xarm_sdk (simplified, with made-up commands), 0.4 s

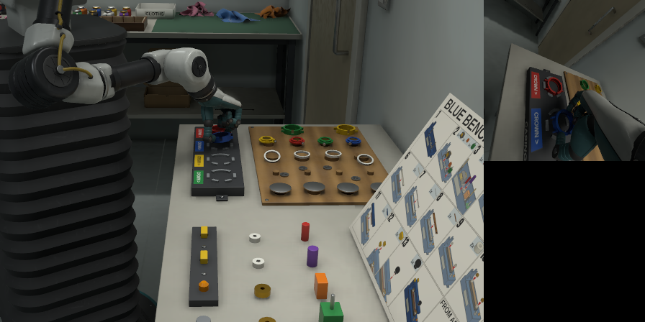R 282 -304 32, 6 -14 -99, 92 39 0, 27, tips 17 18 107, 16 76 108, 6 45 64, -10 42 58, -22 42 52. Base. Camera -411 -1452 551, 50 77 -39, 84 -54 2
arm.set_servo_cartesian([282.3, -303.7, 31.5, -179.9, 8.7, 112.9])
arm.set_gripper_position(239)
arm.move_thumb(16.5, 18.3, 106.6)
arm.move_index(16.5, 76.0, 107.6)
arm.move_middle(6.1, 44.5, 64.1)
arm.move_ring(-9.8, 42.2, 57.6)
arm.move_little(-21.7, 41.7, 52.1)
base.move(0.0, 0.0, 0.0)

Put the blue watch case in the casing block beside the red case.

arm.set_servo_cartesian([281.5, -301.9, 27.5, -180.4, 8.5, 111.8])
arm.set_gripper_position(103)
arm.move_thumb(17.1, 22.7, 105.8)
arm.move_index(17.1, 71.4, 106.6)
arm.move_middle(6.1, 44.6, 64.1)
arm.move_ring(-10.0, 41.5, 58.0)
arm.move_little(-21.3, 41.7, 52.0)
base.move(0.0, -0.1, 0.0)
